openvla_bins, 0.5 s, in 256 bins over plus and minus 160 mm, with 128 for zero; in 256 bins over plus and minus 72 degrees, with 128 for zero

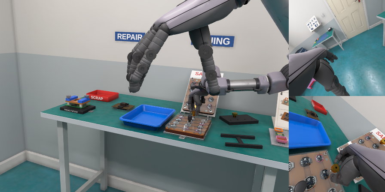R 243 75 1189, -3 97 25, -24 -25 94, 33, tips 15 23 124, 23 71 125, 5 70 125, -11 41 65, -27 38 58. L 46 -19 371, -3 97 25, 100 5 -6, 96, tips 15 12 123, 26 -105 124, 5 -106 125, -16 -106 122, -40 -102 103. Base. Camera 421, 4 -97 -25

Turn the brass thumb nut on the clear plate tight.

129 129 128 131 33 103 86 128 128 128 128 128 128 128 128 128 128 128 128 128 128 128 128 128 128 128 128 128 255 128 128 128 128 128 128 128 128 128 128 128 128 128 128 128 128 128 128
